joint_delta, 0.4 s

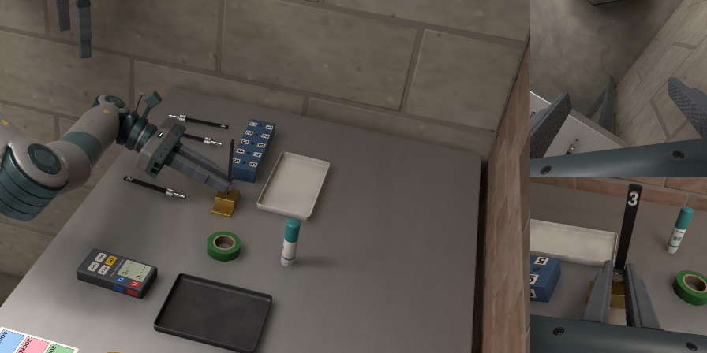R joints 38 48 -69 104 -17 -94 -77, 662 -464 55, 66 -67 -34, -71 -71 1, 15. L joints 124 -2 -141 108 123 -38 76, 523 -2 170, 0 0 -100, 0 100 0, 128. Torso joints 801. Camera 88 -1461 919, 45 67 -59, 86 -50 9

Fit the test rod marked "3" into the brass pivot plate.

R495494498486496508507493
